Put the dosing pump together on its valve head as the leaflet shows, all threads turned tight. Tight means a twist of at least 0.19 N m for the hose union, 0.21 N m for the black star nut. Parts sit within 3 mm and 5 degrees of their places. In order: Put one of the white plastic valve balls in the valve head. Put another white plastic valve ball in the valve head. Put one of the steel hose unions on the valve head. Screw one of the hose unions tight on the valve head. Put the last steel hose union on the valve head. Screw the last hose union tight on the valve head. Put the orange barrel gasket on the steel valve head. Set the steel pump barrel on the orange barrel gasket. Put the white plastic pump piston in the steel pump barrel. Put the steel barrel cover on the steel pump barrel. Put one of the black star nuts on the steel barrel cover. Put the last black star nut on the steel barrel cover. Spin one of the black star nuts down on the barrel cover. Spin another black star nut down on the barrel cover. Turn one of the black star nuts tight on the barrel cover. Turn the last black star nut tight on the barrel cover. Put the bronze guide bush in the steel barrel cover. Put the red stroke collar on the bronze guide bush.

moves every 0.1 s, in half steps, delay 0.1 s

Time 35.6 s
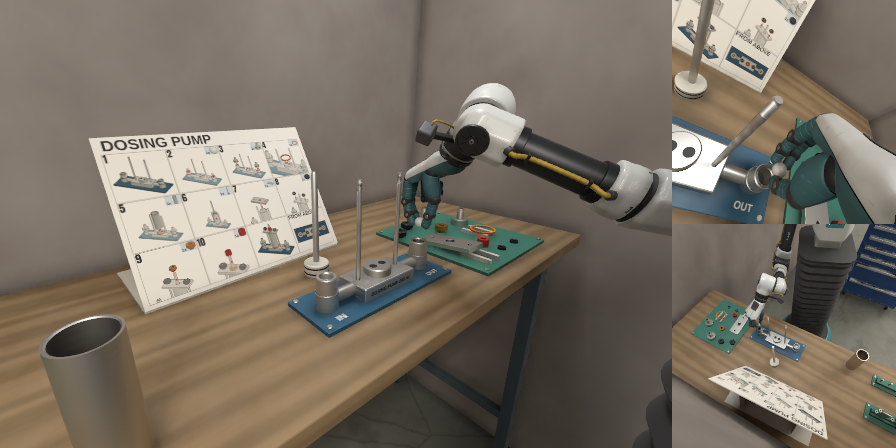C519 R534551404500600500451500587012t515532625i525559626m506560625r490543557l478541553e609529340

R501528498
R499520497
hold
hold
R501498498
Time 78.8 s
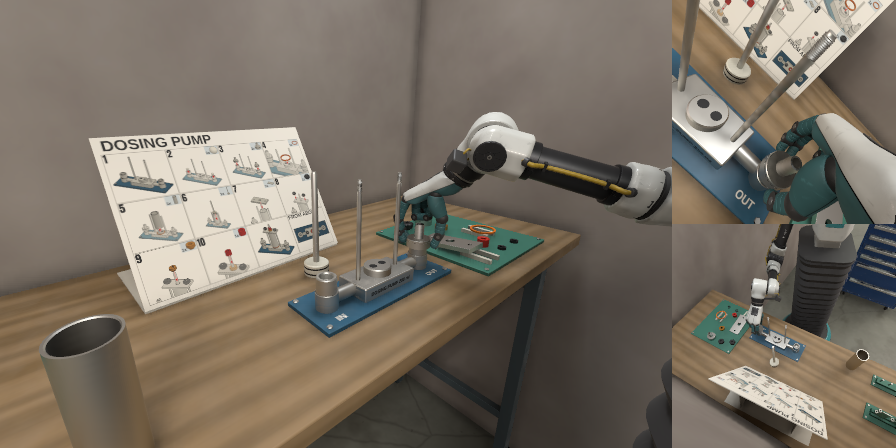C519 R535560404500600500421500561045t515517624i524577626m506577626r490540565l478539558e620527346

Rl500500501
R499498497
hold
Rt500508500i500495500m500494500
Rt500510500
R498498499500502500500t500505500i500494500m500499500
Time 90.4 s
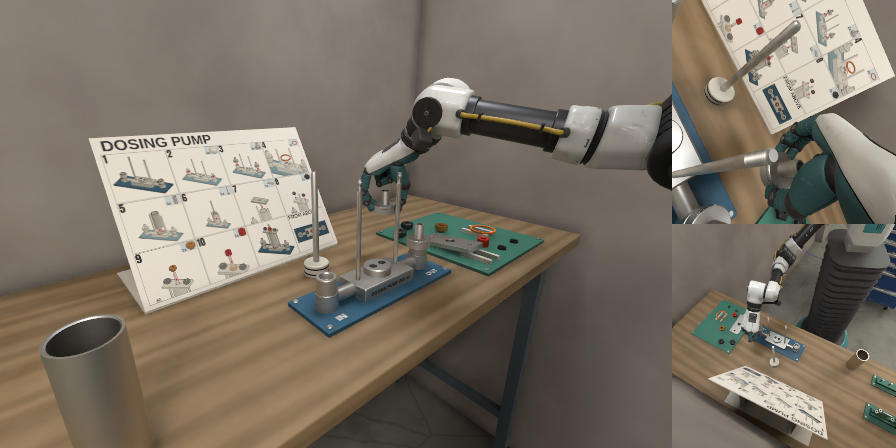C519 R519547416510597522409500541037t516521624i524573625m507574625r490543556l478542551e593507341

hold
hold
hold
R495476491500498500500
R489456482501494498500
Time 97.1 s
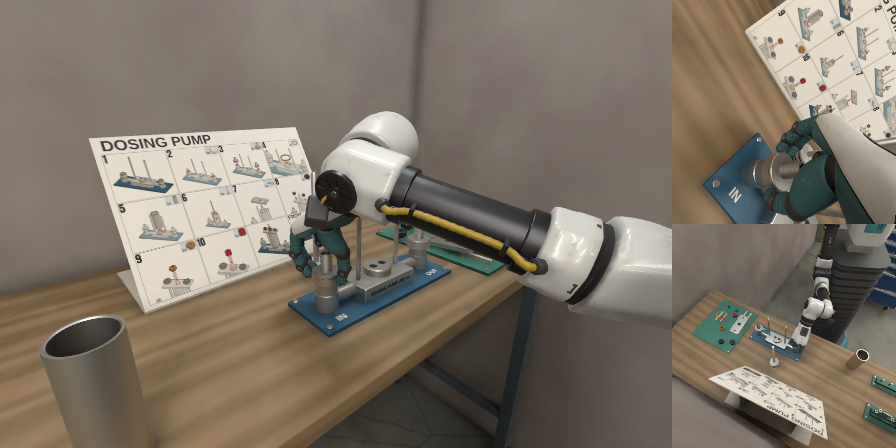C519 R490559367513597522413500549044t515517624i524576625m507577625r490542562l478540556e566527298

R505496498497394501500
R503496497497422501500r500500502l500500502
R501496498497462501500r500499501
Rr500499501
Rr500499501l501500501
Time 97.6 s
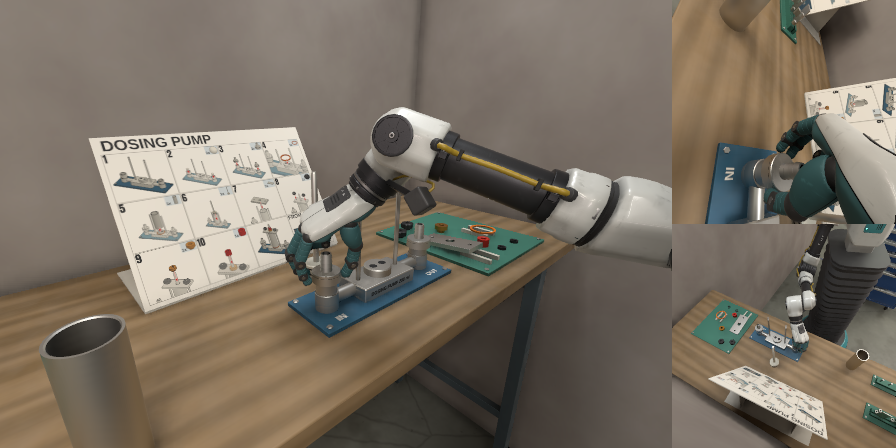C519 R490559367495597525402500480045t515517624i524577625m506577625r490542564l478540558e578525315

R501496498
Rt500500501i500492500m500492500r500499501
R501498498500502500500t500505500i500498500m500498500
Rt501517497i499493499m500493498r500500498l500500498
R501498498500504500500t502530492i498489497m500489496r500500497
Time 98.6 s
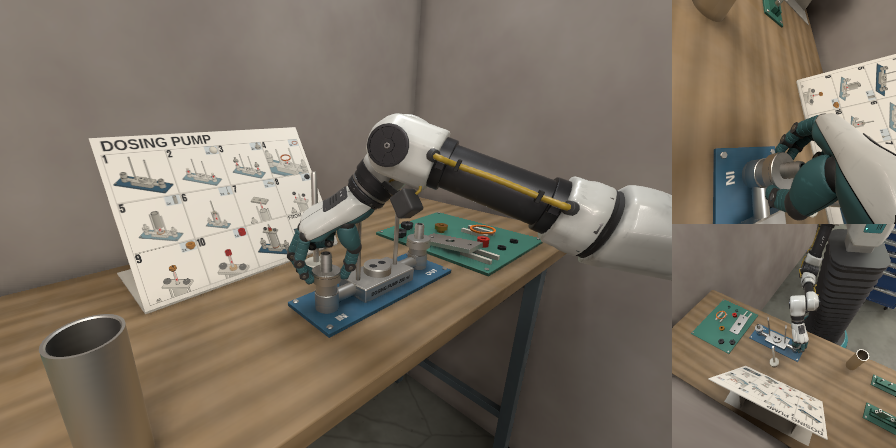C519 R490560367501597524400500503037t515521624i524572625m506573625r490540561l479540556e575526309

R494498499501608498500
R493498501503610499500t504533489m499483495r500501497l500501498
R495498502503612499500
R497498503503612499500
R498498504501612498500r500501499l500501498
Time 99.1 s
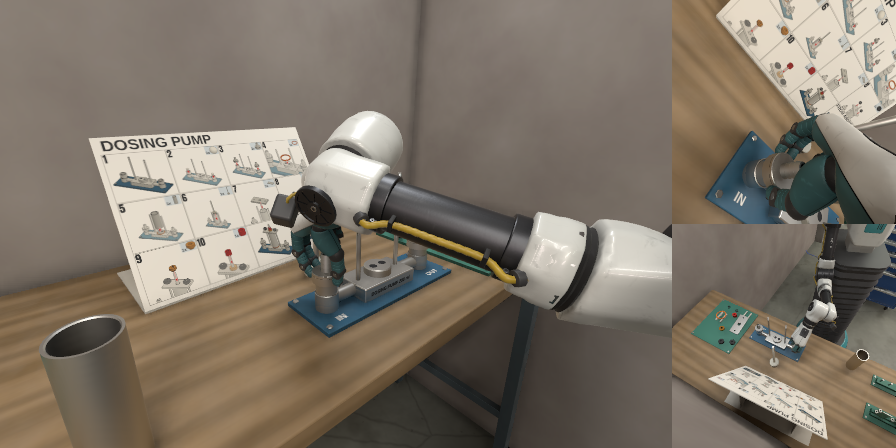C519 R489560367519597514440500580036t514521624i524572625m506573625r490541557l478541553e558526295

R498498504501612498500
R500498504501612498500
R501496503501608498500r499501499
R504496502500598500500
R504498502500590500500
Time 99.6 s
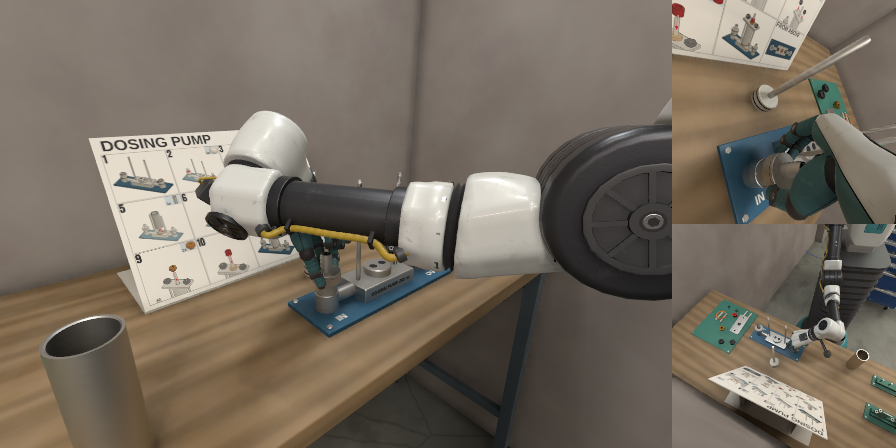C519 R489560368524597493530500595036t514521624i524572625m506573625r490542556l478542551e537512302

R504496500500570500500
R503496497500538500500
hold
hold
R502496496500496500500t503526493i498487497m500486496r500501500
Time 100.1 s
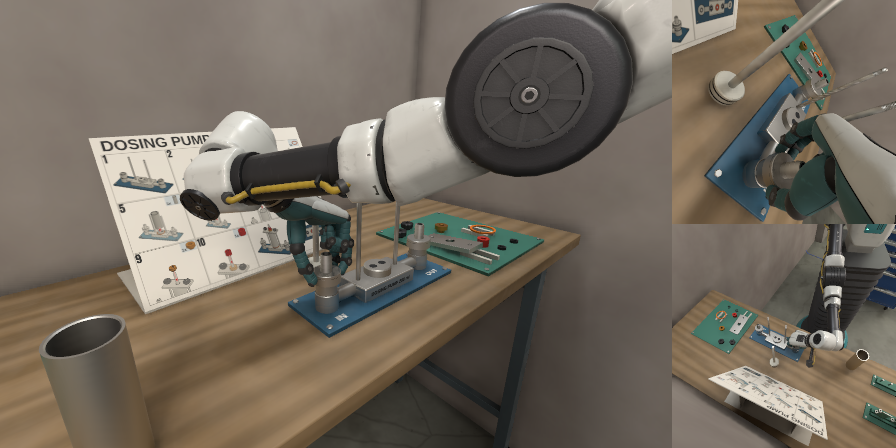C519 R489560368518597483571500570036t515521624i524572625m506573625r490542556l478542551e527498311

R500496496500490500500t501510498i499495499m500495499
R500498496500472500500t499499500i500501500m500501500r500499500
R499498493500452500500t499497500i500503500m500503500r500499500
R499498493500426500500t499496500i500503500m500504500
R499498493500406500500i500502500
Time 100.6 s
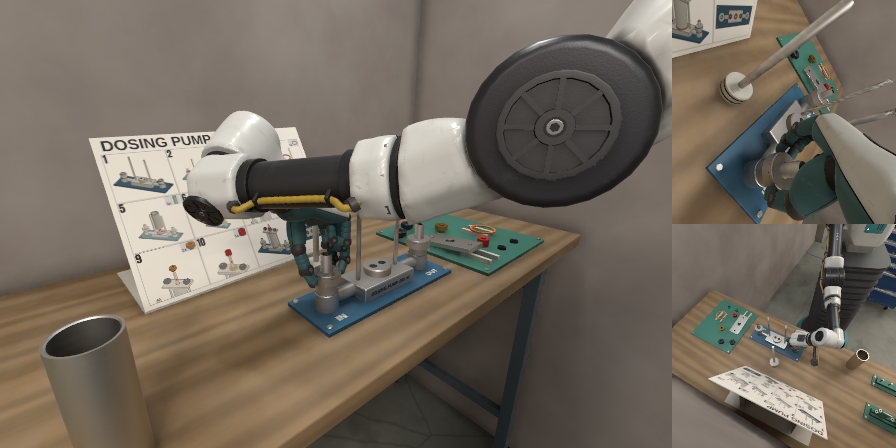C519 R489560368520597486557500582041t515519624i524575625m505576625r490542556l478542551e530504307

R501496492500394500500t500497500m500501500
R502496490500388500500i500499500m501499500r500498503l500499501
R503496493502388501500t500499500i500500501r500499506l501498505
R503496493502386501500t500501500r500499505l500499504
R505496494500388500500t500501500l501499506
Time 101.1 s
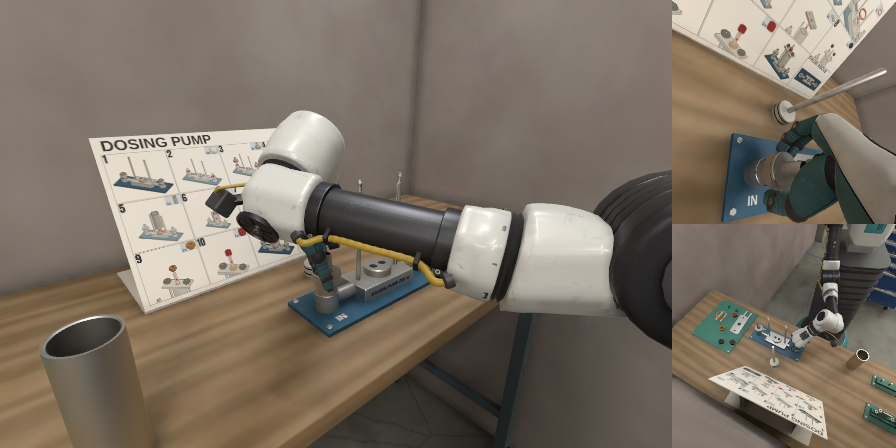C519 R489560367524597506472501596046t515516624i524576625m506577626r490540559l478540552e550522295

R504496495500388500500r500501504
R504496495500388500500i500500499l501499504
R504496495499392502500r500500502l500500502
R506498496499392502500r500500502l500500501
R505498498497392501500r500499501
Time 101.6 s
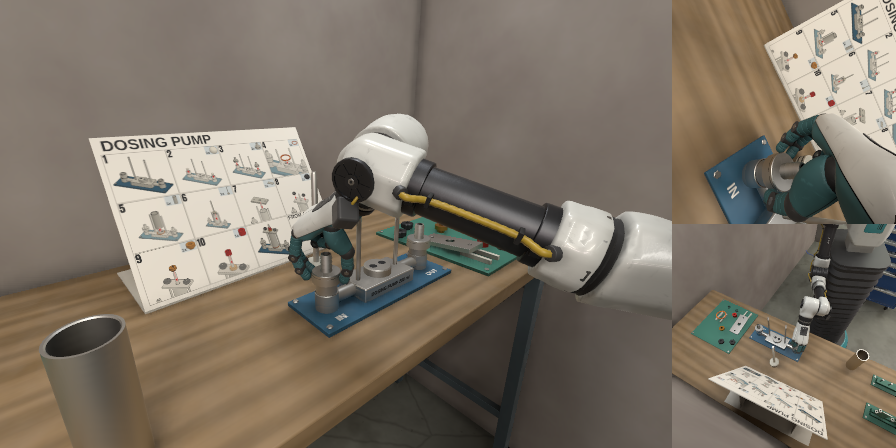C519 R490560367509597524406500533045t515517624i524576625m506577625r490541565l479539559e570528301

R503496497498422499500
R501494498497462501500
R499498497497490501500
hold
hold
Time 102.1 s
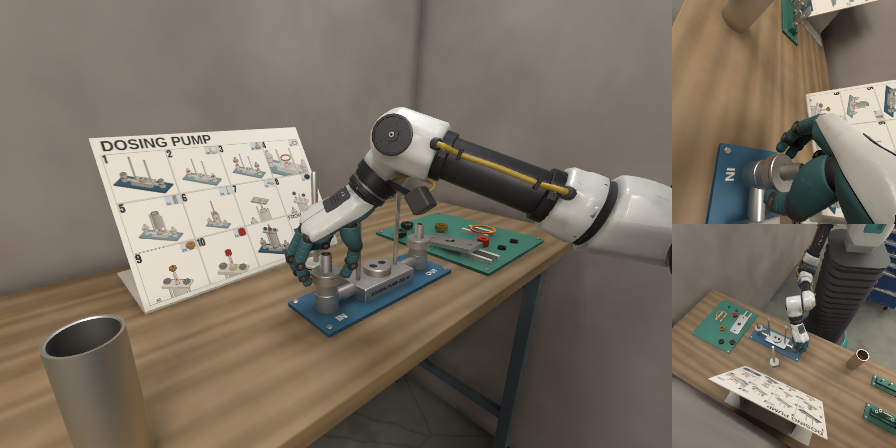C519 R490560367495597525402500479045t515516624i524577625m506577625r490540566l479539559e578524315

hold
hold
R500498500
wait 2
Rt500502500i500498500m500497499
R501496498501502498500t500511500i500490500m500495500
R501498498501504498500t500500501m500495500
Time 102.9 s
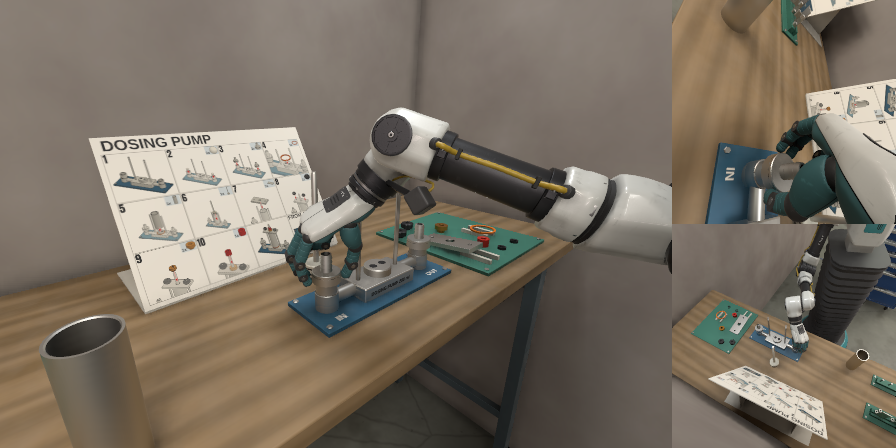C519 R490560367495597524402500480045t515516624i524576625m506576625r490540566l479539559e578524315

R499496497500510500500t500498500i500499500m500496500
R499498497500532500500t501513497i499496499m500495498r500500499l500500499
R498498499500556500500t502528493i498491498m500491497r500500497l500500497
R496498498502580501500t503535489i498484496m499485494l501500497
R495498498502596501500r500500497
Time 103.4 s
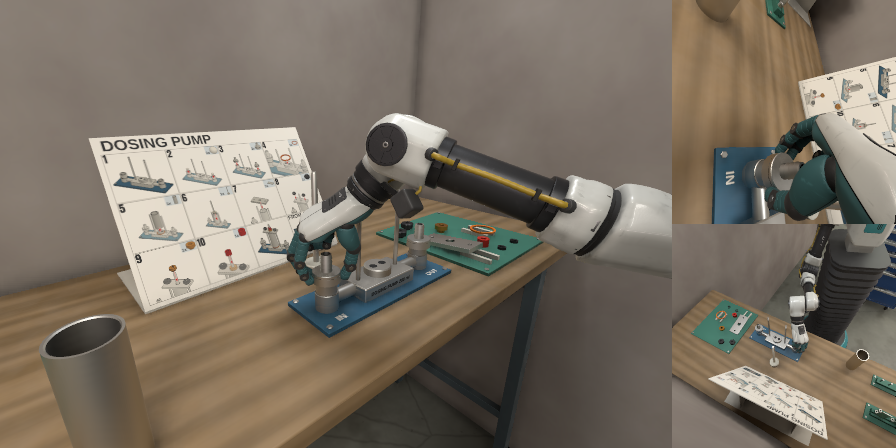C519 R490560367500597524400500501037t515520624i524572625m507573625r490540564l478539558e575526310

R494498499503606499500t503533489i498482495m499483494r500500497l501501498
R493498501501610498500m500482494l501501498
R495498502501612498500r500500497l500500498
R497498503501610498500l500500498
R497498503503610499500m499483494r500501497l500500498
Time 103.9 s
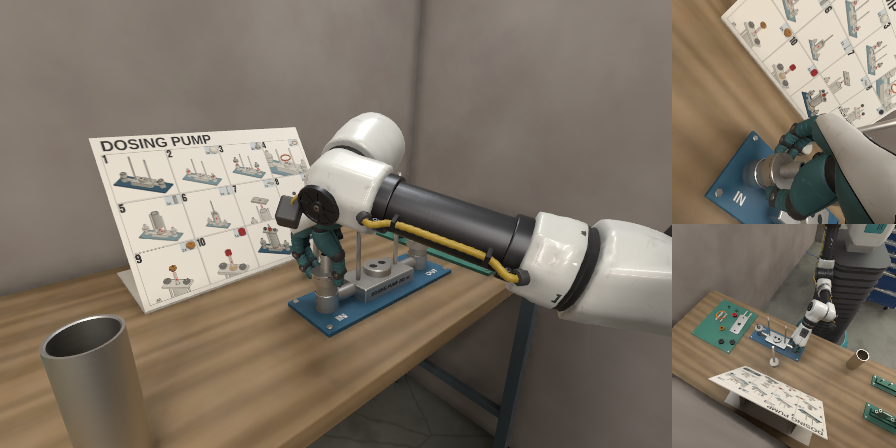C519 R489560367519597515437500578036t514521624i524571625m507572625r490540560l479540555e559526295

R498498504503612499500
R500498504501612498500l500501498
R501498503500610500500
R503496503500598500500t505533489r500501499
R504496502500588500500
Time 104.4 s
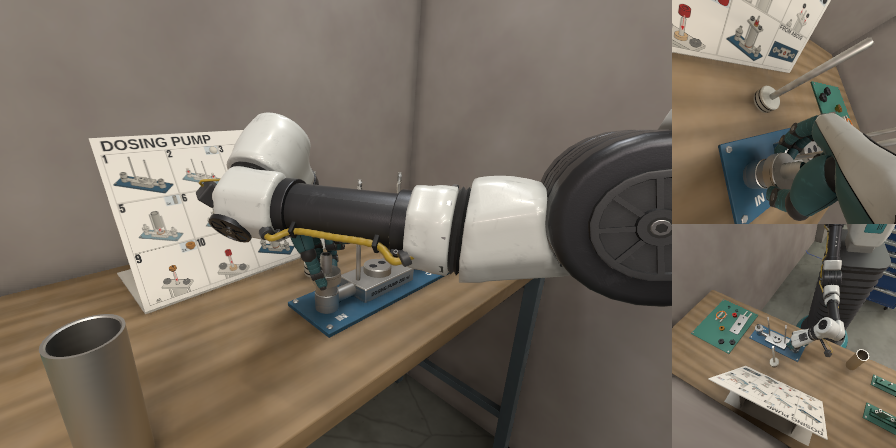C519 R489560368524597496518500598036t513521624i524571625m506573625r490541557l479541552e538513302

R503496499498576499500
R503496499498548499500t506533489r499501499l500501499
R502496496
hold
hold
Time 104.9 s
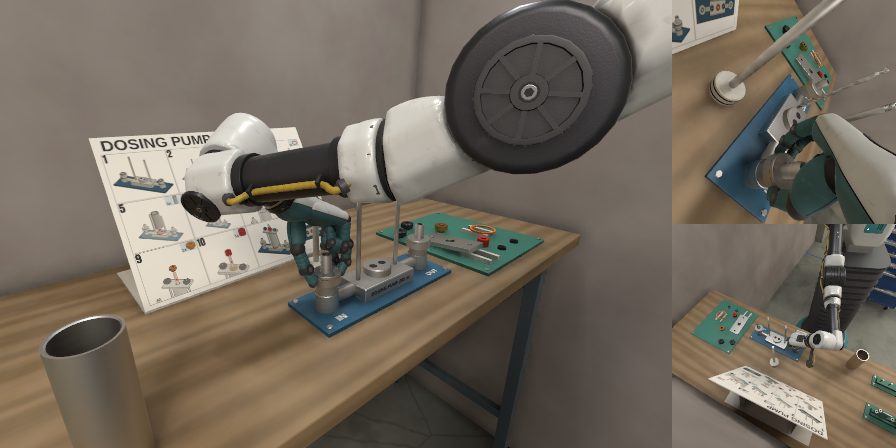C519 R489560368518597483571499571036t513521624i524571625m506573625r490542556l478542551e526498311

R500496496500496500500t504524494i498488497m499487496r500501500
R500496496500490500500t501507499i499496499m500496499r500501500
R498498495500474500500t499499500i500501500m500501500r500499500
R498498495500452500500t499497500i500503500m500503500r500499500
R499498493500426500500t500496500i500504500m500504500
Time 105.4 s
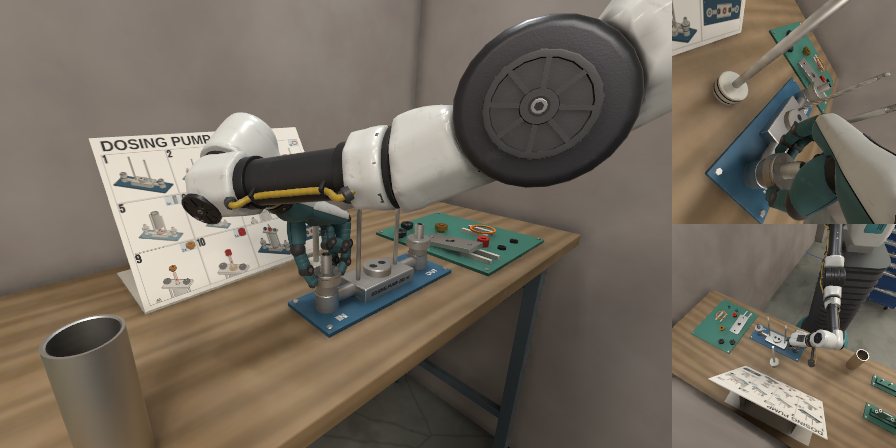C519 R489560368519597484565499576038t514520624i524573625m506574625r490543556l478542550e528501309

R500498491498406499500t500496500i500503500
R501496492500392500500i500501500
R503496493500388500500m501500500r500500502l500499501
R504496491500388500500t501500500m500499500r500497503l501497503
R503496493502388501500t501501500m500499500r500499506l500499504
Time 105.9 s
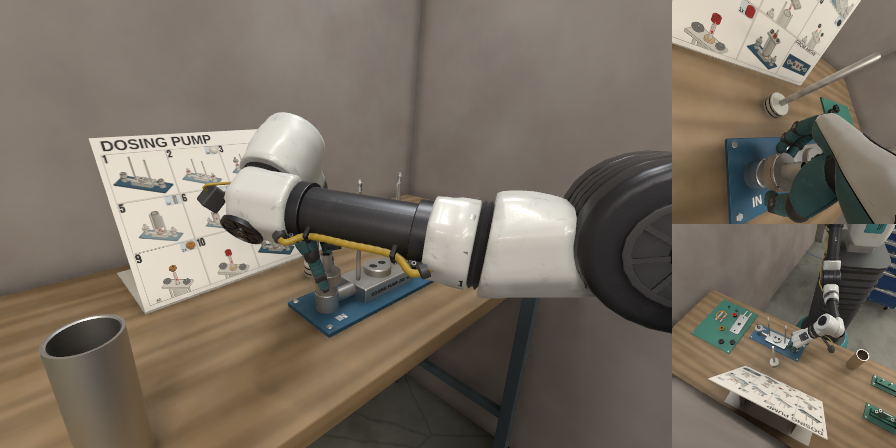C519 R489560368525597502491501600047t513515624i524576625m506578625r490542556l478542551e546519297

R503496493502388501500t501501500i500501500r500499504l501499503
R507496494500388500500r500500503l501500506
R506496496500390500500r500500502
R506498496500390500500r500500502
R503498497500392500500r500500502
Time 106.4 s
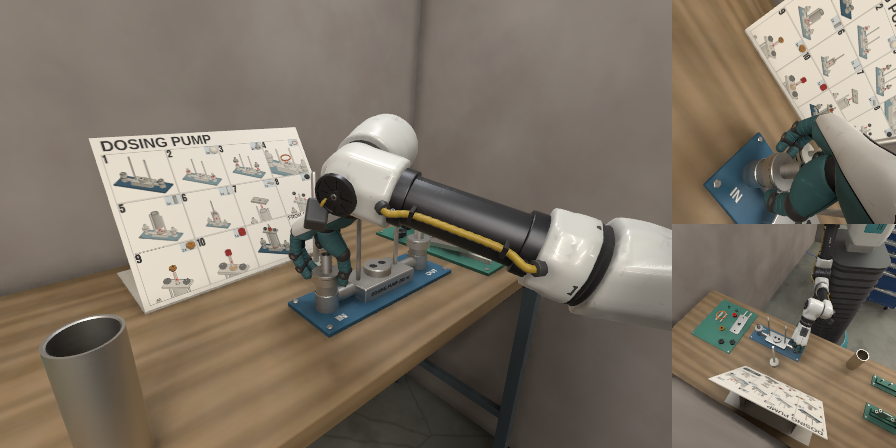C519 R490560367513597522413500550046t514516624i524577625m506577625r490540563l479539558e567528298

R505496498498394499500r500500502
R503496497497422501500r500500502
R501496498497462501500
hold
R501496498
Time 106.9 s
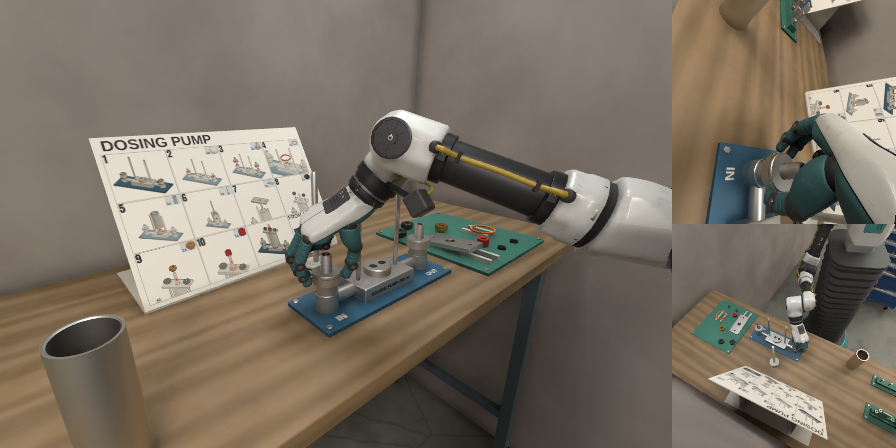C519 R490560367495597525402500480046t514516624i524577625m506577625r490540565l479540559e577525314

hold
Rt501508500i499492500m500492500
Rt501505500i499498500m500497500
R501498498500502500500t501516497i499493499m500493498r500501498l500500498
R499498497500504500500t502527493i499489498m500488496r500500497
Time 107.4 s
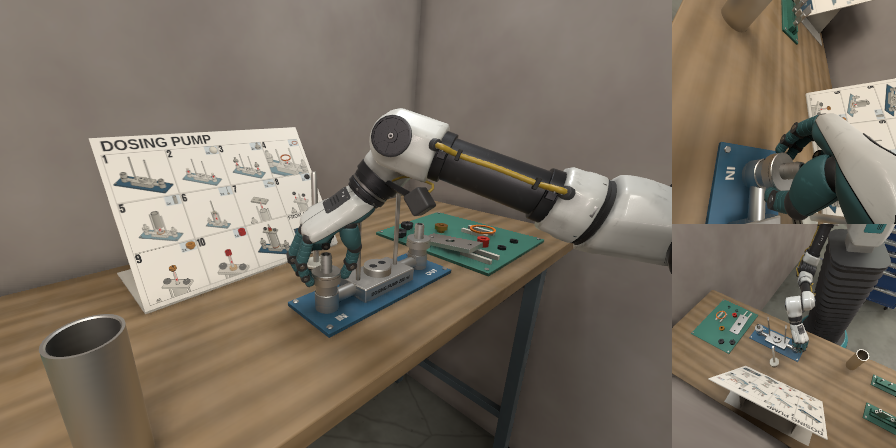C519 R490560367495597525402500480040t515519624i524573625m506574626r490540566l479540559e578524315

R497498497500514500500t503533489i499485496m500485494l500500497
R497496497500536500500t503531490r500500497
R495496498500562500500t504534489i498484496m499483494r500500497l501501498
R493498497500586500500l501501498
R492498499502600501500r500500497l500501498
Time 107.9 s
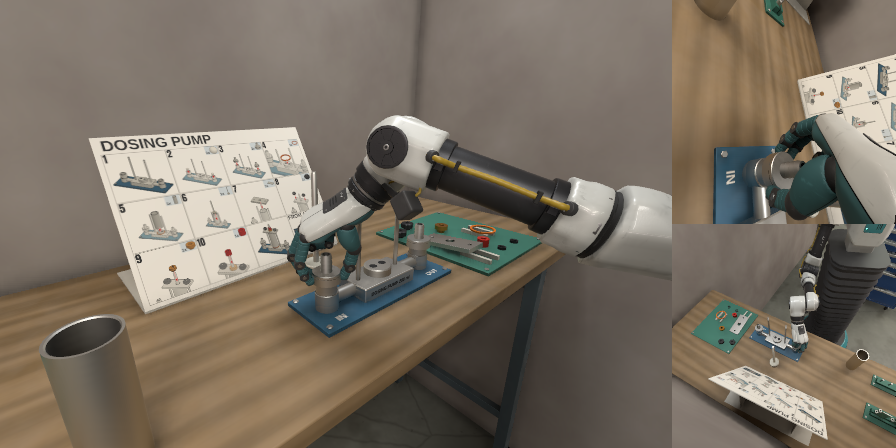C519 R490560367501597524400500503036t514521624i525572625m506573625r490540561l479540556e575526309

R494498499503608499500
R493498501501610498500r500501497l500500498
R495498502500612500500
R495498502502612501500l500501498
R497498503503612499500
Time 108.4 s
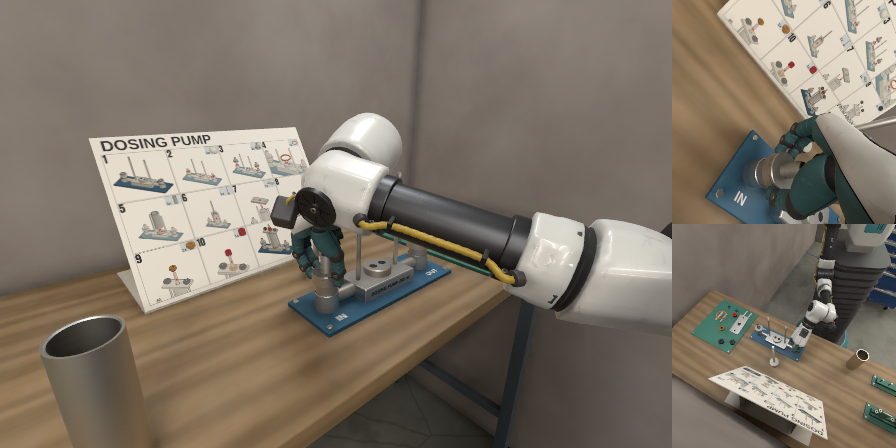C519 R490560367520597514440501580036t514521624i524572625m506573625r490541558l479541553e558526295

R497498503501612498500r500501499
R498498504501612498500
R500498504501610498500
R501496503501598498500r499501499l500500499
R502496501500586500500
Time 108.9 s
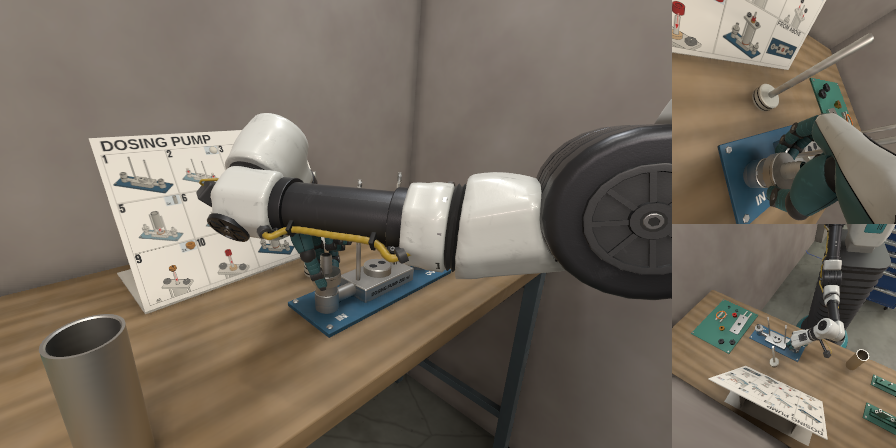C519 R489560368524597495521500598036t513521624i524572625m505573625r490542556l478542551e537512302

R502496501500570500500
R503496499500542500500
hold
R500496496500504500500t507533489r500501500
hold
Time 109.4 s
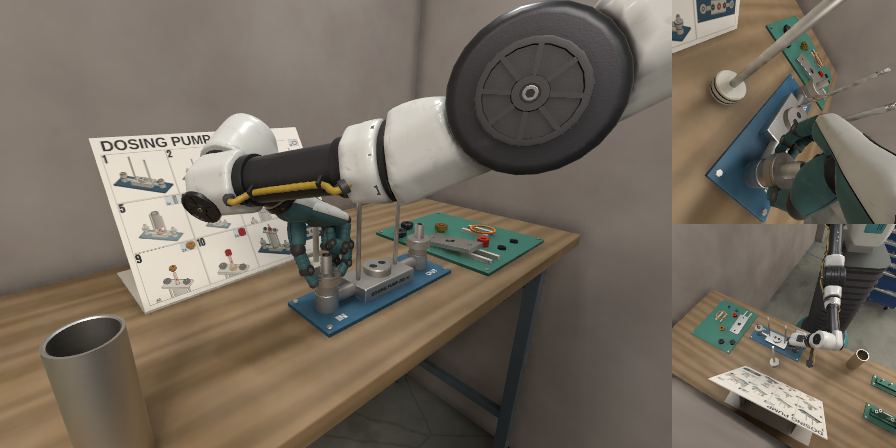C519 R489560368518597483571500571036t513521624i524572625m505573625r490542556l478542551e526498311

hold
R499496497500496500500t505529492i498486497m500485496
R499496497500490500500t502512498i499494499m500494499
R497498497500472500500t500499500i500501500m500501500
R498498495500452500500t499497500i500502500m500502500
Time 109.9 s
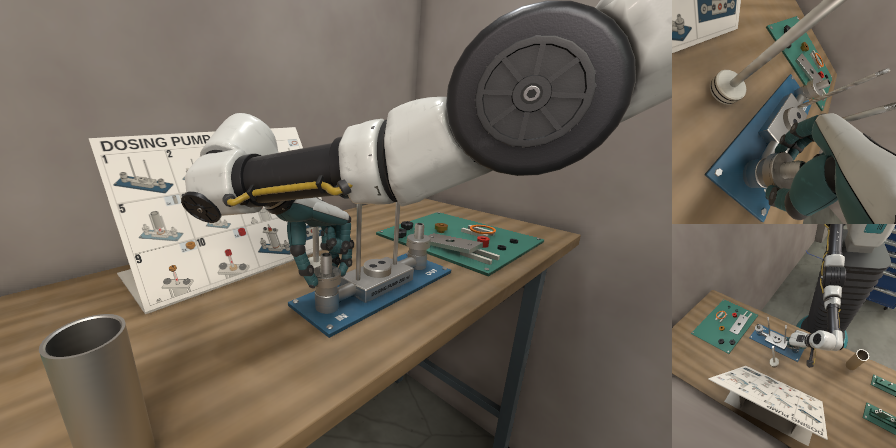C519 R489560368518597483569500572037t515521624i524572625m505574625r490543556l478542551e527498310

R499498493500426500500t499496500i500504500m500504500
R500498491500408500500
R502496490500396500500t500497500i500501500
R502496490502392501500m501499500r500498503l501499503
R503496493502390501500t501500500r500499503l500499503
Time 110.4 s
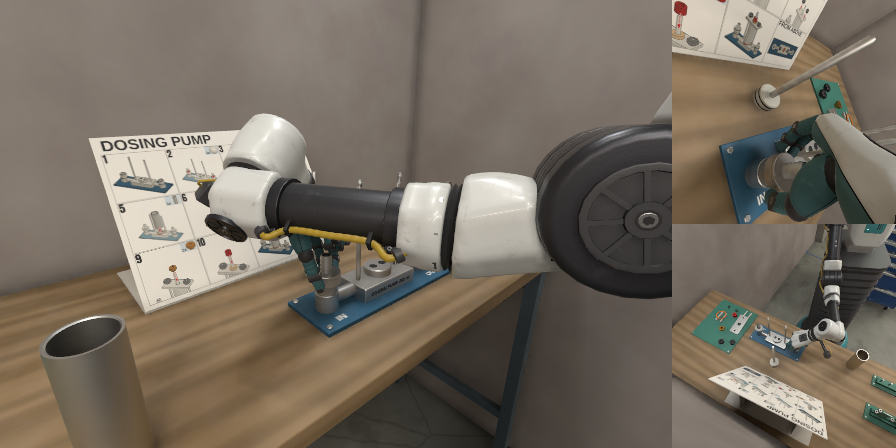C519 R489561368525597496512501599046t514517624i524576625m505578626r490543556l478542551e541516300

R503496493502388501500i500501500r500498506l501498506
R505496494500386500500r500499503l500499504
R505496494500386500500r500500502l500500503
R504496495500388500500r500500502l500500502
R504496495500392500500
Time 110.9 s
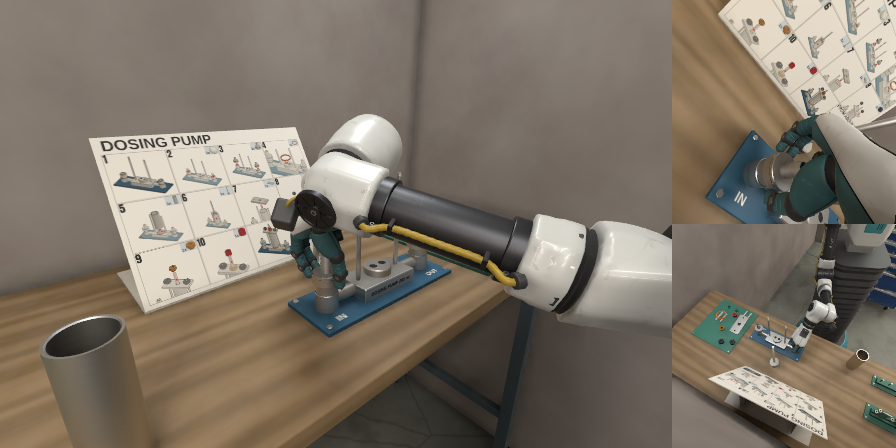C519 R490560367517597518425500566045t515516624i524577625m506577626r490541561l478540557e562527296

R506498496500392500500r500500502
R505498498498392499500r500500502l501500501
R503496497497418501500r500500502
R501496498497458501500l501500501
Rr500499501
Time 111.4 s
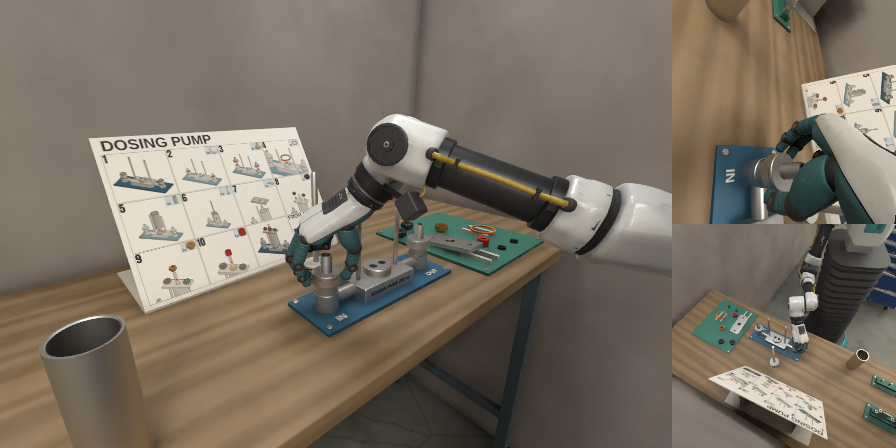C519 R490560367496597526401500485045t515516624i524577625m506577626r490541565l479540559e577525313

Rr500499501l500499501
R501496498
hold
Rt500502500i500499500m500498500
Rt500511500i500490500m500494500
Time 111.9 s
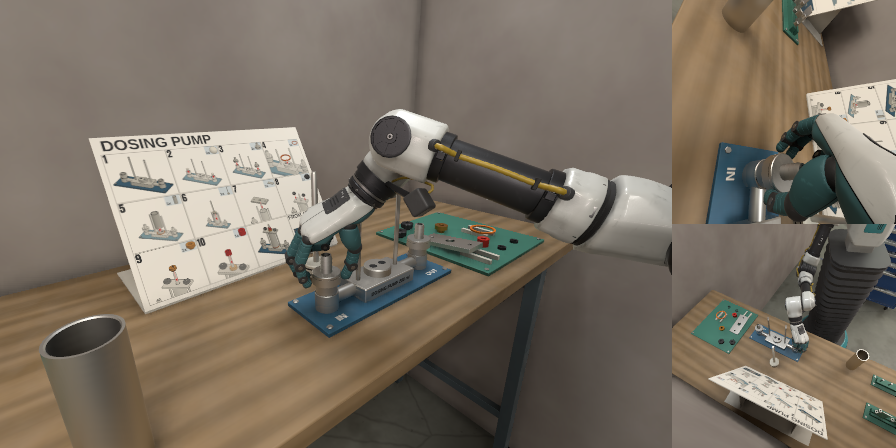C519 R490560367495597525402500480046t515516624i524577625m506577626r490540566l478539560e577524315

R499498497500502500500
R499496497500504500500t500499500i500495500m500494500
R499498497500504500500t501508498i499497499m500496498l500500499
R499498497500522500500t502523494i498491497m500491496r500500498l501501498
R498498499500546500500t504536489i498486496m500486494r500500497l501500497
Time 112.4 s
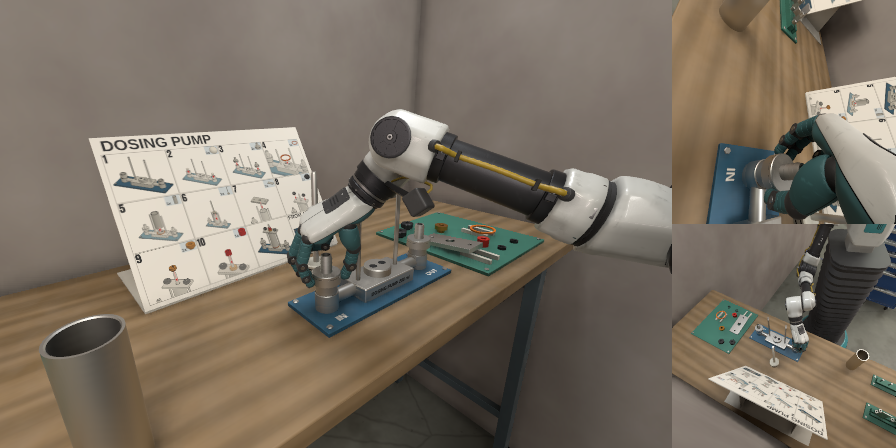C519 R490560367495597524402500481040t514517625i524572626m506572626r490540566l478539560e577525314

R496496498500572500500t504536489i498484496m499485495r500500497l501501497
R495496498502592501500i498483496m499484495r500500497
R492496499503604499500r500500497l501500498
R494496499503610499500m500483494r500500497l500500498
R493498501501610498500r500500497l500500498
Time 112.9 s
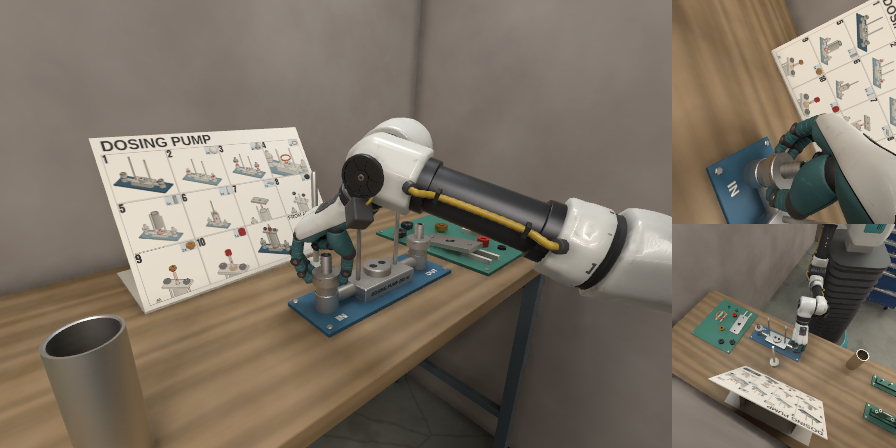C519 R490561367511597522409500542036t514520624i524572625m506572625r490540562l479540556e568528300

R495498502502610501500
R497498503502612501500m500484494r500501497l500501498
R497498503501612498500
R498498504501610498500t506533489l500501498
R498498504501610498500
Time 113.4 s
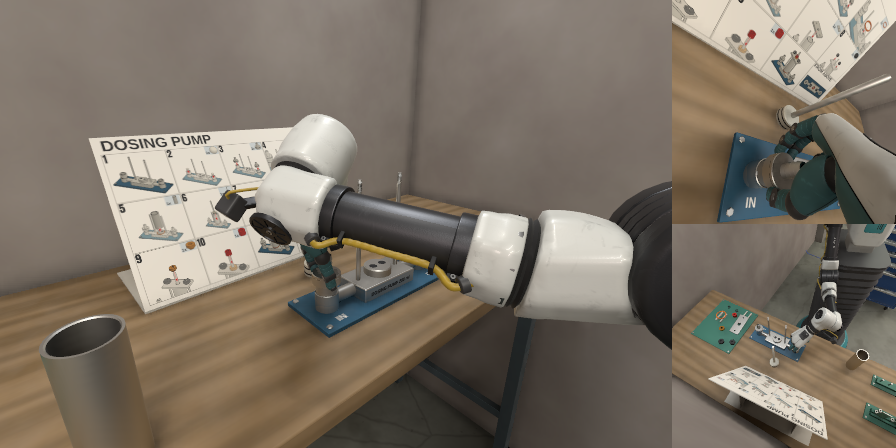C519 R489561368523597507473500596036t513520624i525572625m506572625r490540558l478540553e548521296

R501496503500604500500i497484496r500501499l500501499
R502496501500592500500
R500496500500582500500
R500496500500560500500t507532489r499502499
R501496498500532500500
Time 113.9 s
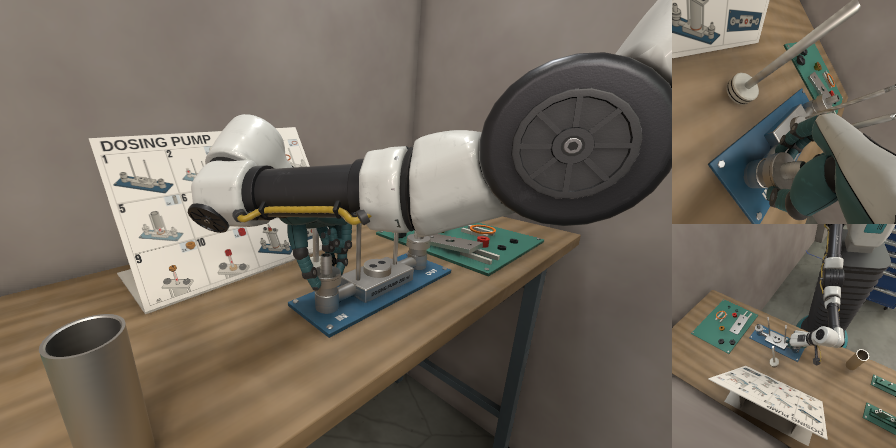C519 R489561368520597486561500579037t513521624i524572625m506573625r490541556l478542551e529503308

hold
Rt506533489i498482495m499483494
hold
Rt504524494i499487497m500488496
R499496497498496499500t501507499i499496499m501496499
